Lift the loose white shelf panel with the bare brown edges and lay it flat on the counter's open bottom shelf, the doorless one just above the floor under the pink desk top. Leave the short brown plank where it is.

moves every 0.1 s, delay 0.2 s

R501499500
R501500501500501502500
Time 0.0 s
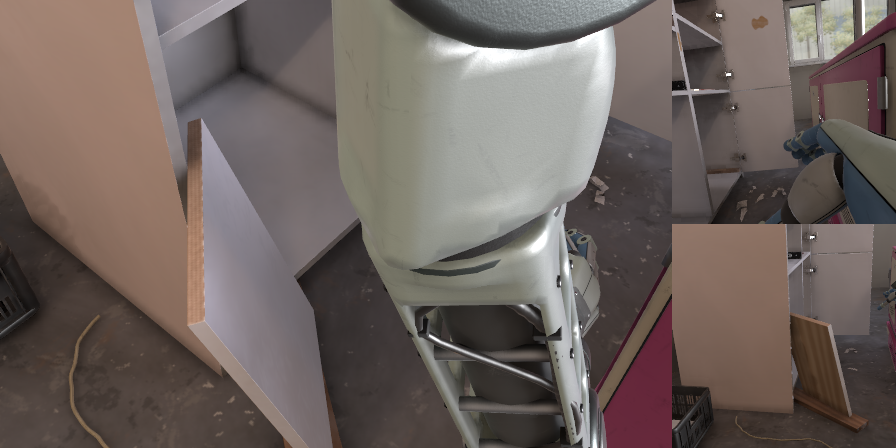C548 R541629350474556578579466551081t513490603i518589604m503590605r489590602l476588586e510514297

R500502502501502504500m500499500
R499505504502504507500
R498508505503506511500t500501500i500499500r500499500
R498509506503508514500l500499500
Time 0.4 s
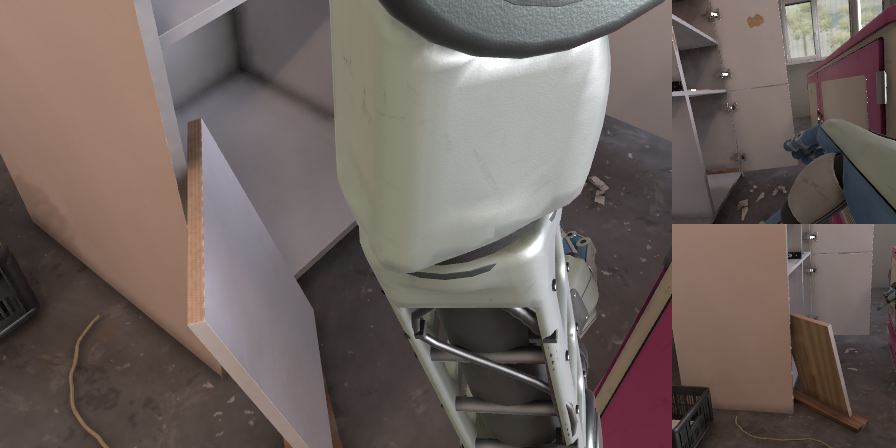C548 R541630350473554580582469549081t513490603i518589604m503589605r489590602l476588586e510514297

R497510506503509516500t500502501i500499501m500498500r500498500l500499501
R497509506503509516500t500500501m500499500r500499500
R497508505502509516500t500501501i500498501m500498500r500498500l500498501
R496508504501509516500t500501500i500499500m500499500r500500499l500499500
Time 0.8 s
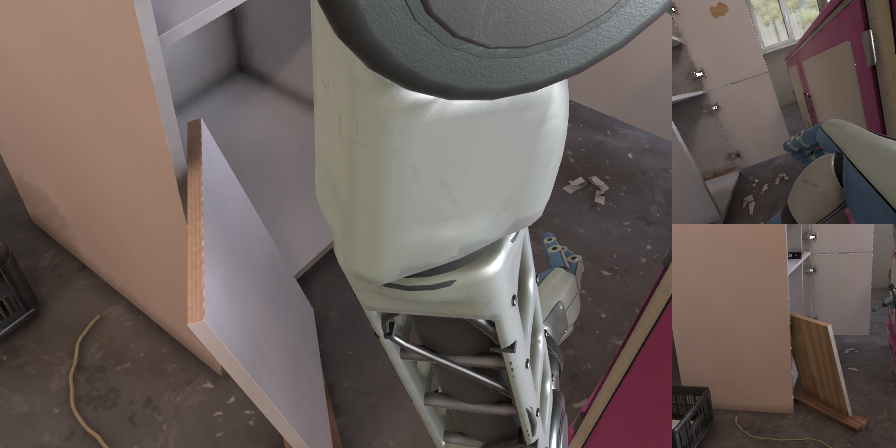C548 R539635353473545585592486537081t513491604i518588604m503588605r490588602l476587586e509518298

R496507504500509516500r500499500l500501499
R495506504500510516500r500501500l500500501
R495506503500510516500r500499500l500500501
R495505502499509516500t500503501i500502499m500499500
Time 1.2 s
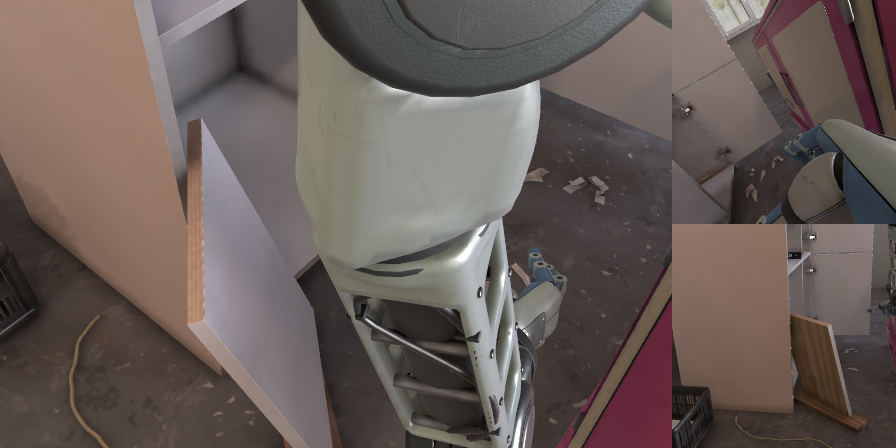C548 R538638355475537589597509524081t513492604i518584606m503587605r490587602l476586586e508519300

R494504501499509516500t500509502i500499500m500497500r500499500
R494503501498510516500t500504501i500502499m500499500
R494503501498510516500t500511502i500498500m500496500
R494503500497509515500t500496499i500505498m500501500r500499500
